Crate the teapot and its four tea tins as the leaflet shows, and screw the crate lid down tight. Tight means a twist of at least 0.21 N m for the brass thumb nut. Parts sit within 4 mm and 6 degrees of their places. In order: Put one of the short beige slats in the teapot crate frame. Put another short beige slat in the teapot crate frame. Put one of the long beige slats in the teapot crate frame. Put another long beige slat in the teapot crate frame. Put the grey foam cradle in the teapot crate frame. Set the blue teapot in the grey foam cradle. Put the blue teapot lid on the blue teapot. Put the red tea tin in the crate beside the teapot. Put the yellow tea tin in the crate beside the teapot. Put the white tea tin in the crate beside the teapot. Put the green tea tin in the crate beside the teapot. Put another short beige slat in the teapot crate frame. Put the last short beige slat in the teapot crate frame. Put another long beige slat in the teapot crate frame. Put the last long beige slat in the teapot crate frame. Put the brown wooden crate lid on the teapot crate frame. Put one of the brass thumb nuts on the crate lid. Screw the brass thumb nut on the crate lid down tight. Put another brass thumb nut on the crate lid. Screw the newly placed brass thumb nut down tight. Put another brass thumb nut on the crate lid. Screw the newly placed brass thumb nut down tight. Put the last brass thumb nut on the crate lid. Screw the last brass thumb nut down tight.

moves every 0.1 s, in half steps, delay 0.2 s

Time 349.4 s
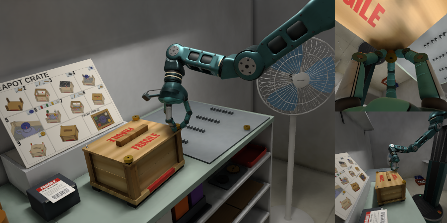C522 R496610492501600500556499583021t500481652i516509652m484509652e559558469

R498498500500582500500
R498498501500582500500
R500498502502582500500
R500498502502582500500
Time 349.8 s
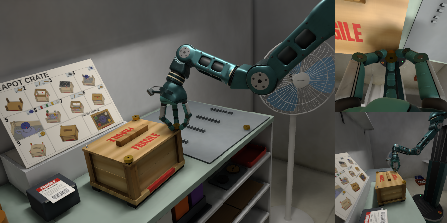C522 R496610492501600500595499530021t500481652i516509652m484509652e566567463

R500498502502582500500
R500498502501580502500
R500498502501554502500
hold
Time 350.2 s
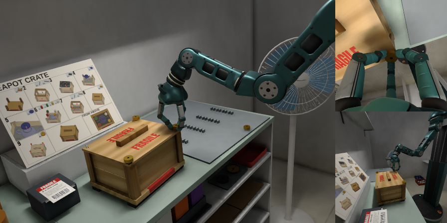C522 R496610492500600500598500479021t500481651i517510652m484509652e568571457

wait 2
Rt500515493i479488488m520488488
Rt500501499i498499499m502499499
Rt500499500i501500500m499500500
Rt500499500i501500500m499501500
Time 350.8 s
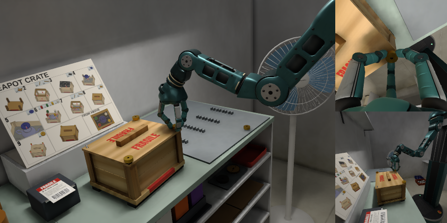C522 R496610492500600501595501470021t500482651i517510652m484509652e568571456

Rt500498500i501501500
R502500500i502501499m500500499
Rt500492500i506503500m494504499
Rt500492500m493504499
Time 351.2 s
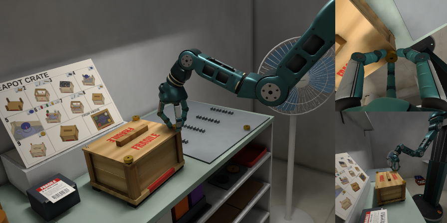C522 R496609493499600501595501470027t500479652i519511653m481511653e568571456

Rt500495500
Rm498501500
Rt500500501
hold
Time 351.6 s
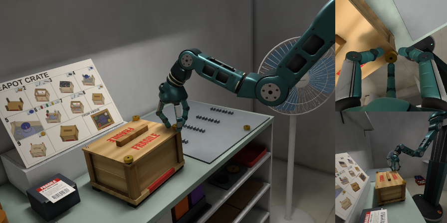C522 R496609493500600501595501470041t500472652i524514653m475515652e568571456

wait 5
R502500499
hold
hold
hold
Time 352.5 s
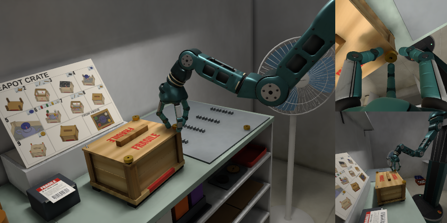C522 R496609492500600501595501470041t500472653i525514653m475514652e568571456

R500500500499460498500
R500500500499420498500
R500500502500402500500
R500500502500402502500
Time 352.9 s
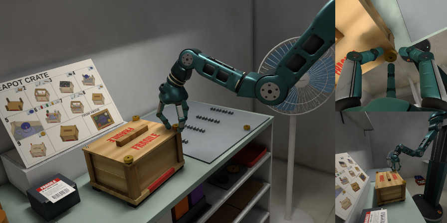C522 R497610492501600500600499497041t500472653i525514653m475514652e568570458

R500500502498402500500
R500500502498402500500
R498500501500402500500
R498500501500400500500
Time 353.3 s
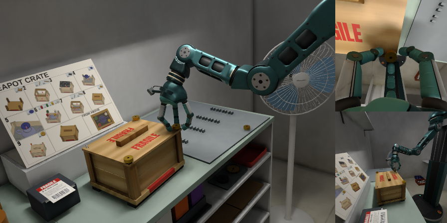C522 R497610492501600501577499564041t500472653i525514653m475514652e563563466

R500500500498400500500t500499500
R500500500498408500500
R500498498500442500500
R499498498500478500500
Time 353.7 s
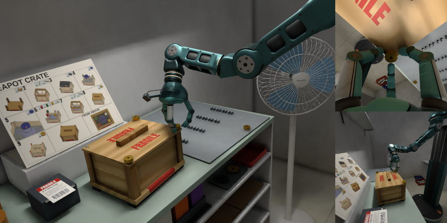C522 R496610492500600500517500598041t500471653i524514653m475514652e554551472

R500500500
hold
Rt500503500i497498500m502499501
Rt500509500i492496500m506496501
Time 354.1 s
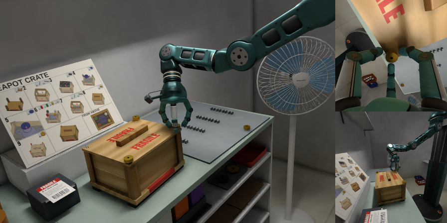C522 R496609492500600500507500600041t500471653i524514653m475514652e552548472

Rt500513500i489494500m510494500
Rt500507499i495497499m506496499
Rt500506497i490494495m510494495
Rt500516491i478487486m520489488
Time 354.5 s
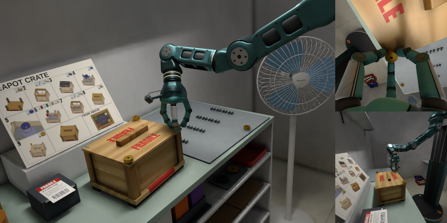C522 R496609492500600500508500600025t500480653i519511653m482510653e552548472

Rt500519489i474485483m523487485
R500498498
Ri476486484
hold
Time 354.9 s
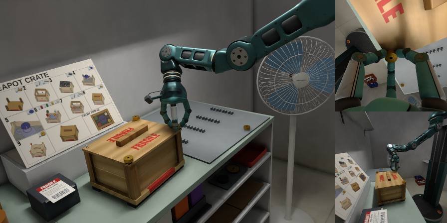C522 R496610493500600500508500600021t500481651i517510652m484509651e552548472

Rt500521489i473484481m524486484
Rt500523487i470482478m527484481
R500496498500506500500t500526484i468481474m530483477
R500498498500532500500i468481474
R500498498500564500500i468481475m529483478
R500496498500580500500t500525485i469481476
R500496500502584500500
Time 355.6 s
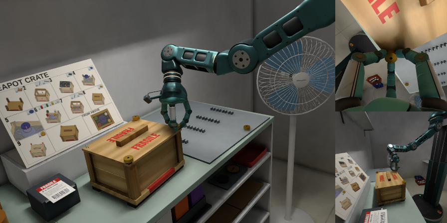C522 R496610492501600500537500593021t500481651i517510651m484509651e556553471

R500496500501584502500t500525485i468480475
R500496502501578502500
R501496502500552502500
hold
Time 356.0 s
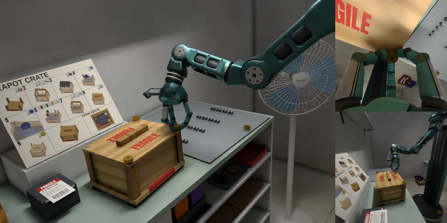C522 R496610492500600501577499564020t500483650i518510652m485509651e563563466

Rt500523486i466479474
Ri466479474
Rt500518490i473483482m523487485
Rt500506497i490494495m508495496
Rt500499500i500500501m499500500
Rt500499500i501500500
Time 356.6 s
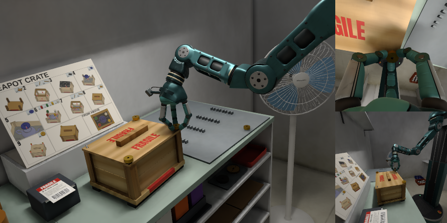C522 R496610492500600500582500557021t500482650i519511652m485509651e564565465

Rt500499500i501501500m499501500
Rt500499499i502501499m499501499
Rt500496500i504503500m495503500
Rt500494500m493504501
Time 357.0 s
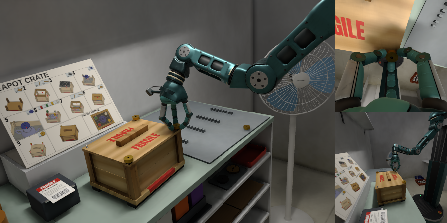C522 R496609492500600501583500556027t500478651i520512652m482510651e564565465

Rt500492501
R500502500t500496501i502501500
hold
hold
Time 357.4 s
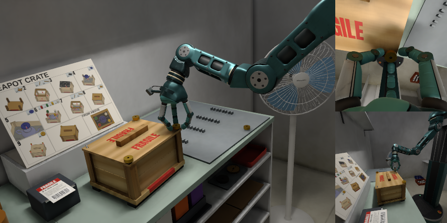C522 R496609492500600501583500556039t500471652i524514653m476514652e564565465

hold
hold
R502478500500502500500
R504458507500504500500
R519458535500518500500
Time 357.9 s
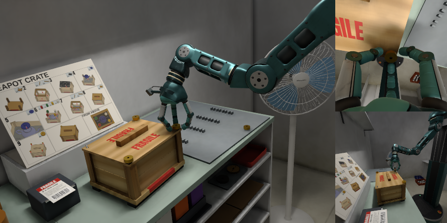C522 R496609492500600500583500556040t500471652i525514652m476514652e564565465

R536476564500532500500
R551496582500540500500
R558514585500544500500
R563528584500544500500
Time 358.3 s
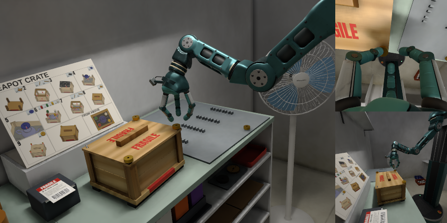C522 R501602501500600501591500542040t500471652i525514652m476514652e567565469

R566536579500544500500
R571538576500544500500
R573540574500544498500
R577540573502544499500
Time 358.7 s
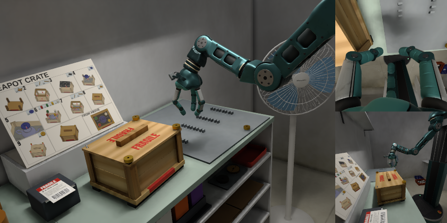C522 R515608519500600500599500511040t500471652i525514652m476514652e576568473

R581540568502544500500
R584540563502544500500
R586538561502544500500
R590540556500544500500
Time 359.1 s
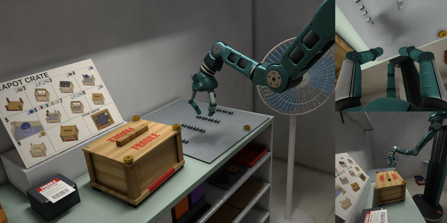C522 R531617534500600500598500479040t500471652i525514652m476514652e585570475

R593540552500544500500
R596540547500544498500
R597540543502544499500
R596540539502542500500
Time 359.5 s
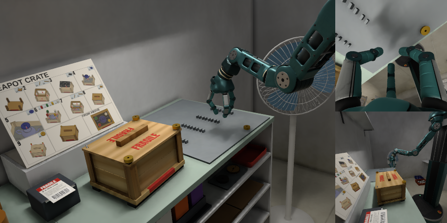C522 R551625545500600500586500449040t500471652i525514652m476514652e593572476

R593540532502540500500
R567540520500528498500
R537536511500516498500
R513522505
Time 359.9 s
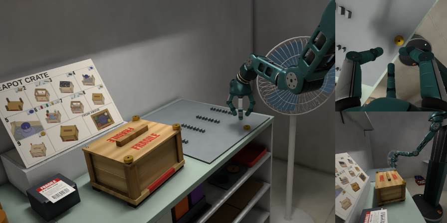C522 R572635553500600500566500425040t500471652i525514652m476514652e600574476

hold
hold
hold
hold
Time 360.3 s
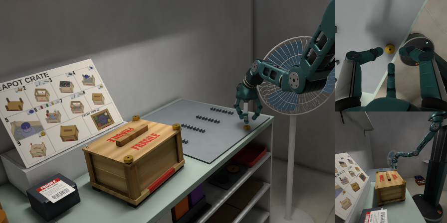C522 R573638554500600500564500423040t500471652i525514652m476514652e600574476

R498520500
R498542501
R498550501
R498544501
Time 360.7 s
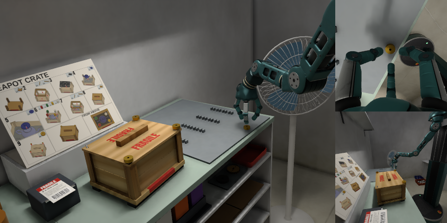C522 R573640554500600500564500423040t500471652i525514652m476514652e600573477

R498526501
hold
hold
hold
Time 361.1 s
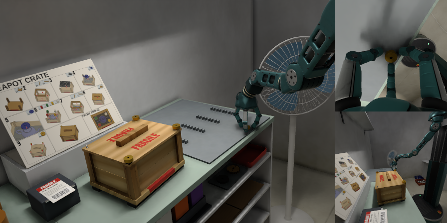C522 R573648554500600500564500423040t500471652i525514652m476514652e599572479

Rt500502500i498499500m502499500
Rt500508500i493496500m506496500
Rt500511500i490494500m510495500
Rt500511500i490494500m510494500
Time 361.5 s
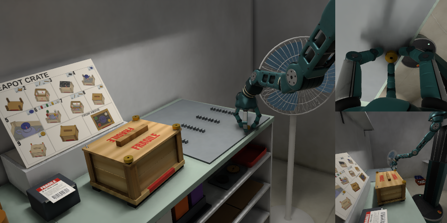C522 R573648554500600500564500423038t500472652i524514652m477514652e599572479

Rt500506498i491495496m508495497
Rt500514492i481489487m518489488
Rt500523485i470483476m529483477
R500500500t500526484i468482475m532481475
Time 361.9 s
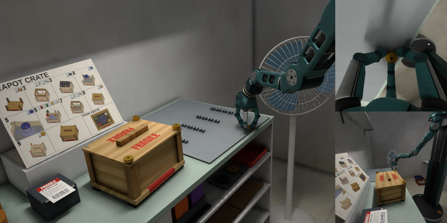C522 R573648554500600500564500423023t500480653i517510653m483510653e599572479

Rm533481475
hold
R500496500
R500478500
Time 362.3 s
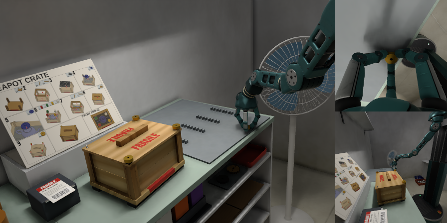C522 R573648554500600500564500423021t500482651i516509651m483510651e599572479

R498458501500496500500
R490442508500484500500
R485436513500472500500
R482436516500464500500
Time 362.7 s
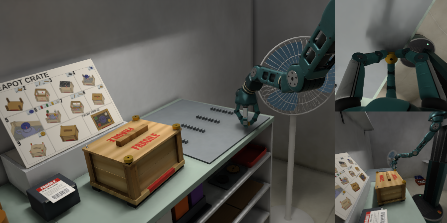C522 R572641555500600500567500426021t500482651i516509651m483510651e600572478

R482442514500462500500
R484446515498464500500
R487446513498464500500
R487444513500464500500
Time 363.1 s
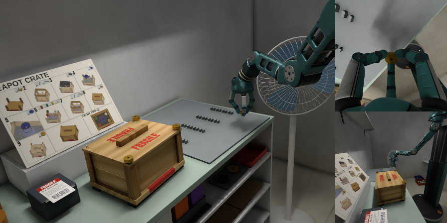C522 R568628558500600501584500446021t500482651i516509651m483510651e599568484

R489444512500464500500t500524486i469483478m533481474
R491444510500464502500
R492446508498464501500
R494446509498462500500i469483478
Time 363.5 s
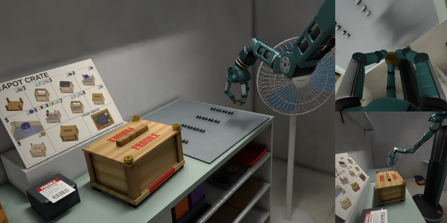C522 R566615560500600501596501473021t500482651i516509651m483510651e598562490

R495444511498462500500i469483478
R496444509500464500500i469483478
R498446508500466500500i469484478
R499458506498472500500i469484478
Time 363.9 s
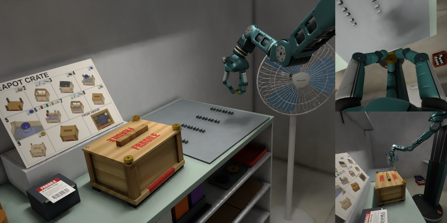C522 R565605562500600501600500497021t500482651i516509651m483510651e597554497

R499468506498480500500i469484478
R500484502i469484478
R500494500500496500500i469484478
Ri469484478
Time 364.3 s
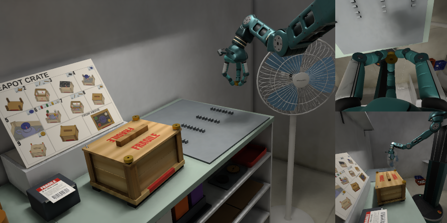C522 R565598564500600500599500513021t500482651i516509651m483510651e596549502

Ri469484478
R500500500i469484478 B499500501
Ri469484478 B492500511
Ri469484478m533481473 B482500528
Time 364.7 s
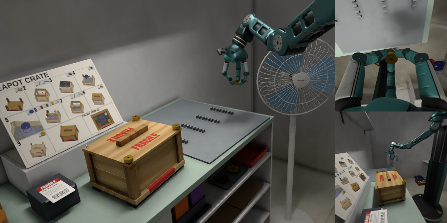C522 R565598563500600500599500514021t500482651i516509651m483510651e596549502

R501498496i469484478 B472499542
Ri469484478 B471499545
Ri469484478 B477499534
Ri469484478 B490500516
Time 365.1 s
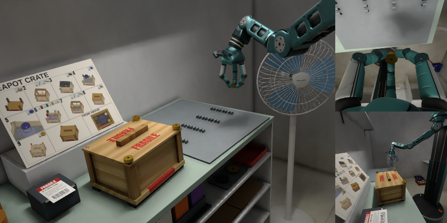C522 R559598552500600500597500523021t500482651i516509651m483510651e597548494

R496506507i469485478 B504500509
Ri468485478 B518500517
R487506505i468485478 B529501533
Ri468485478 B538501547
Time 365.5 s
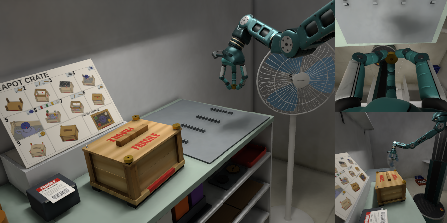C522 R554598548499600500596500528021t500482651i516509651m483510651e593549492

R491498494i468485478 B547502557
Ri468485478 B554503566
R495500497i468485478 B559504573
Ri468485478 B562504576
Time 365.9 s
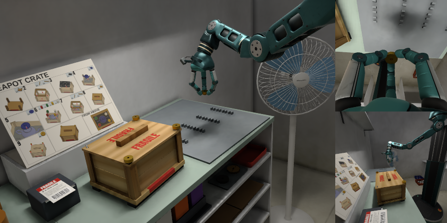C522 R515598537500600500590500543021t500482651i516509651m483510651e564548488

Rt499524486i468485478 B564505577
Rt499524486i468485478 B564505577
Rt499524486i468485478 B560504572
Rt499524486i468485478 B555503565
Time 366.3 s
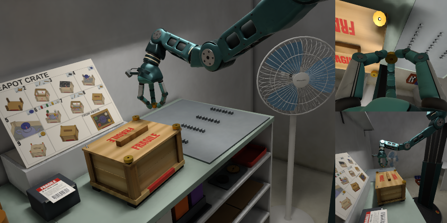C522 R464598512500600500578500563021t500482651i516509651m483510651e524549475

Rt499524486i468485478 B549503559
R508496502t499524486i468485478 B541502550
Rt499524486i468486478 B531502537
R505498503t499524486i468486478 B520501523
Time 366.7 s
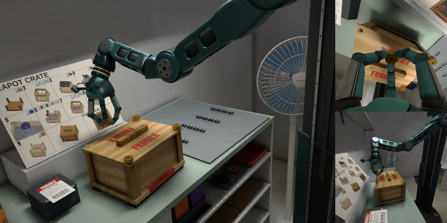C522 R430598484500600500566500575021t500482651i516509651m483510651e495549459

R507496504t499524486i468486479 B509501510
R509496506t499524486i468486479
Rt499524486i468486479
Rt499524486i468486478m533480473
